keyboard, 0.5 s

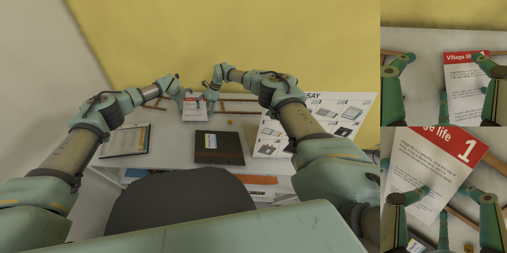R 92 537 578, -24 97 0, 97 24 -1, 64, tips 0 -40 146, 34 20 147, -35 20 146. L -53 503 629, 16 79 59, 86 -41 31, 119, tips 0 68 147, 59 -34 147, -58 -34 147. Base. Head -8 51. Camera 1339, 0 78 63, 100 0 0

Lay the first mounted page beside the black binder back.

R> a1 r5 s1 middle 1 0 0 L> d2 r5
